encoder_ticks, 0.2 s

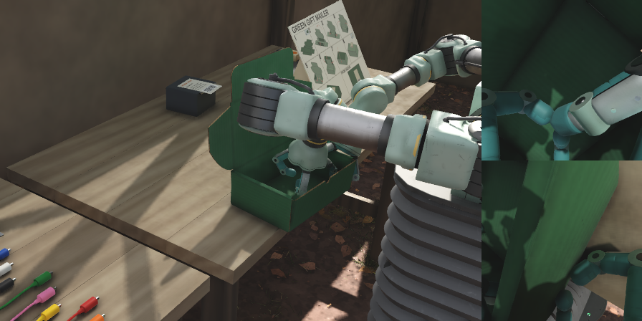R joints 75 52 -99 117 -117 48 -19, 450 -119 780, 17 54 -82, -24 -79 -57, 84, tips 0 -112 126, 17 10 108, -15 11 104. L joints 92 12 -111 107 -133 77 -38, 477 -25 802, 26 -12 -96, -45 -89 -2, 79, tips 0 105 131, 16 -9 108, -16 -10 108. Torso joints 297. Base. Camera -67 1107 1539, 46 -75 -48, -84 -55 5
2902,2635,922,3377,717,2600,1826,84,0,-112,126,17,10,108,-15,11,104,3098,2186,791,3262,532,2929,1621,79,0,105,131,16,-9,108,-16,-10,108,297,0,0,2048

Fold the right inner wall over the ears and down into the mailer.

2896,2628,921,3373,706,2599,1836,84,0,-111,127,17,9,108,-17,10,108,3097,2178,788,3258,528,2933,1627,85,0,114,125,16,-10,108,-17,-9,108,297,0,0,2048
